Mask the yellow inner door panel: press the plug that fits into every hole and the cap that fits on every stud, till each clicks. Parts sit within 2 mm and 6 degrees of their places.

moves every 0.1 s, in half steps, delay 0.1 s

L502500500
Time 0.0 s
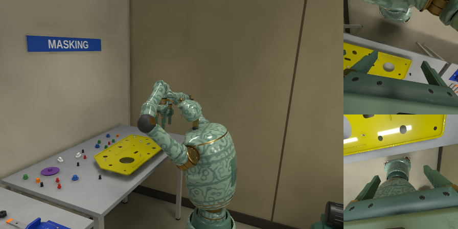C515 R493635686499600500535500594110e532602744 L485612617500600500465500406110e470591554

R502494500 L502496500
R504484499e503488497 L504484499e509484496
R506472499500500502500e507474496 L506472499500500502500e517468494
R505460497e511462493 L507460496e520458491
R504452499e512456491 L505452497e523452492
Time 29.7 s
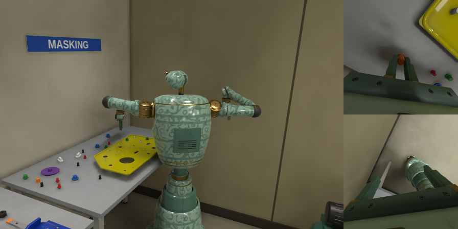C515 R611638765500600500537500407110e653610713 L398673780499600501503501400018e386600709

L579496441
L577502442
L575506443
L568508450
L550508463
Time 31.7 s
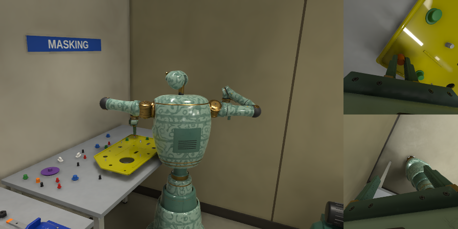C515 R611638765500600500537500407110e653610713 L427679761500600500503500400018e384603706

L500510500
L499510498
L499510498
L499510498
L499510498
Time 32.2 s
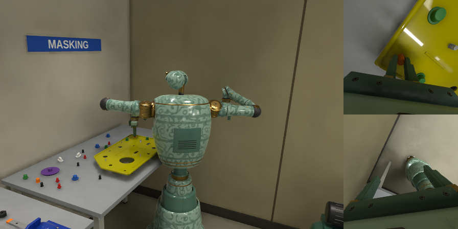C515 R611638765500600500537500407110e653610713 L427682761500600500503500400018e384604706

L500510500
L499516498
L499516498
hold
hold
L499508498500500500525
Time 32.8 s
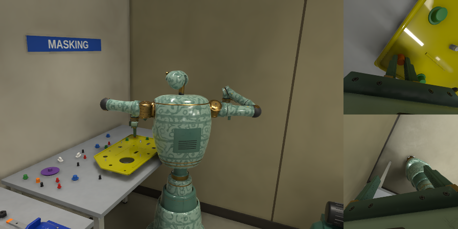C515 R611638764500600500537500407110e653610713 L427682761500600500503500400018e384605707

L499502498
L500494500
L500488500
L495474503
L484462508
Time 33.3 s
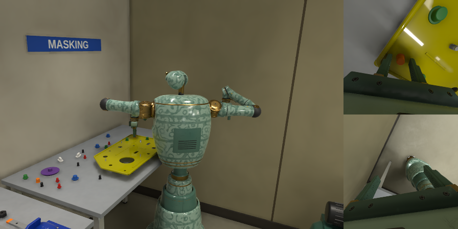C515 R611638765500600500537500407110e653610713 L427681761500600500503500400043e384604706

L452464524500496500500
L422474542500494500500
L406484549500494500500
L401494548498492501500
L399498546498492501500
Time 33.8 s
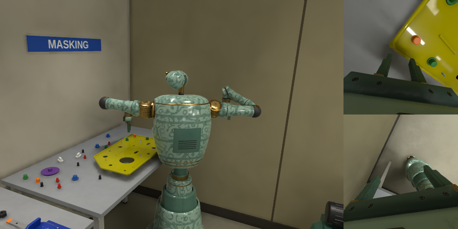C515 R611638765500600500537500407110e653610713 L409674771500600500507500400043e384601704

L400500544500492500500
L399504542501492502500
L398508540501492502500
L397516538501492502500
L403526533501492502500
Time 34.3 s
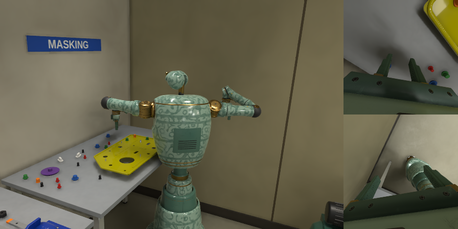C515 R611637765500600500537500407110e653610713 L381674782501600499515499401043e387604713

L422530526501494502500
L446528516502494503500
L472518508
hold
hold
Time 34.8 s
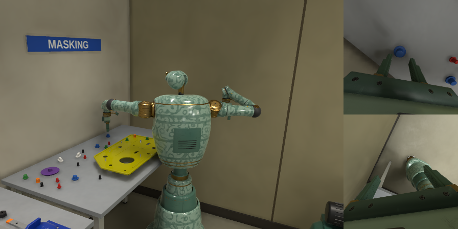C515 R611638765500600500537500407110e653610713 L365680787501600500520500402043e392609721

hold
L498514501
L498530501
L500536500
L500532500
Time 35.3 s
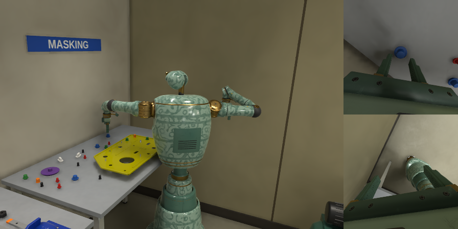C515 R611638765500600500537500407110e653610713 L365685787500600500520500402043e394612723

L500528500
L500522500
L500516500
L500510500
hold
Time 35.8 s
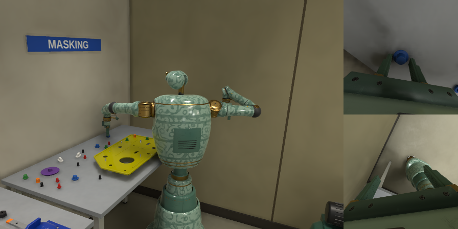C515 R611638765500600500537500407110e653610713 L365691787500600500520500402043e395616724

hold
L502500499500498500460
L500500500500498500460
L499500498500500500465
hold
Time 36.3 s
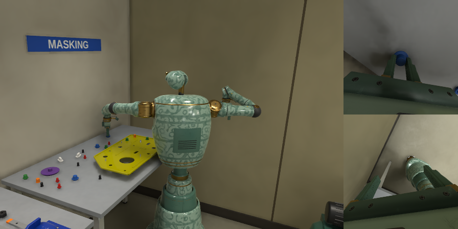C515 R611638765500600500537500407110e653610713 L365692787500600500520500402024e395616724

L500496500
L500476500
L506456499
L538452493
L571454490e471452459
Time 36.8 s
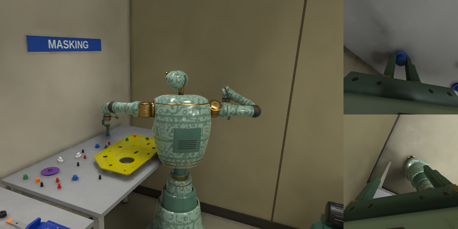C515 R611638765500600500537500407110e653610713 L366686787500600501520501402024e392610720

L573436489
L562420491
L545428494
L530448496
L517474497
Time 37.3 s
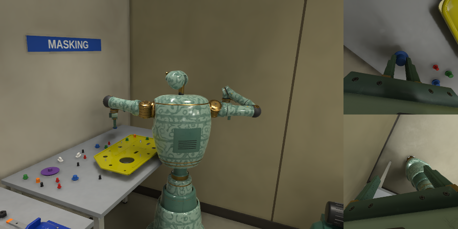C515 R611638765500600500537500407110e653610713 L383668785500600501520501402024e388599713

L504492500
L500498500
hold
hold
hold
B498501500
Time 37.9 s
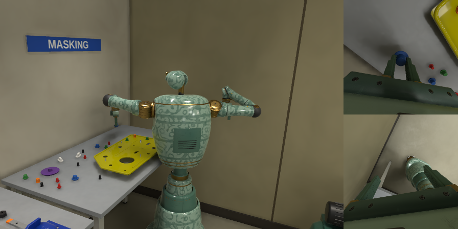C515 R611638765500600500537500407110e653610713 L384666785500600500520500402024e388599713

B492504500
B484509500
B475513500
B468517500
B462521500
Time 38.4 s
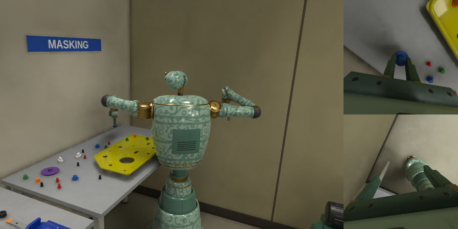C515 R608638756500600500537500407110e650610701 L381667776500600500520500402024e384599702

B456523500
B453525500
B451526500
B451526500
B452526500
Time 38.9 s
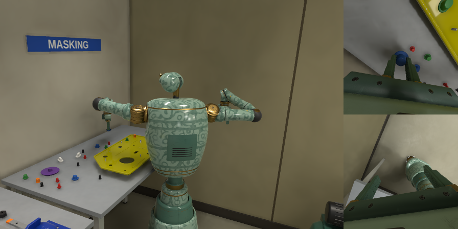C515 R600637728500600500537500407110e641610673 L373666748500600500520500402024e376599674

B455524500
B460521500
B465518500
B472515500
B480511500
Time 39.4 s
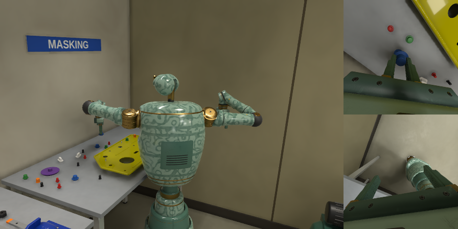C515 R592637704500600500537500407110e634610650 L366666724500600500520500402024e369599651

B489506500
hold
hold
hold
hold
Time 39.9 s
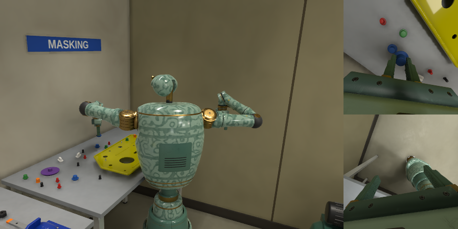C515 R591638700500600500537500407110e633610647 L364666720500600500520500402024e368599648

hold
hold
hold
L523500496
L549500492
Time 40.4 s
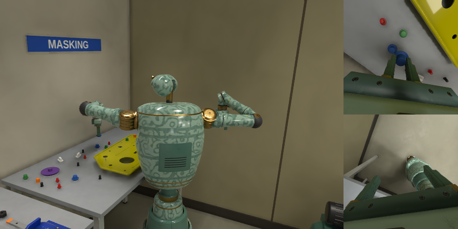C515 R591638700500600500537500407110e633610648 L365666720500600500521500402024e368599648

L574502488
L594502486
L603504485
L605504484
L605504484
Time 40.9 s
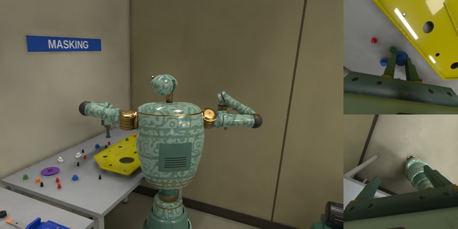C515 R591638700500600500537500407110e633610648 L388668717499600500521501402024e368598648

L605504484
L605506484
L605506484
L606504486
L605504484
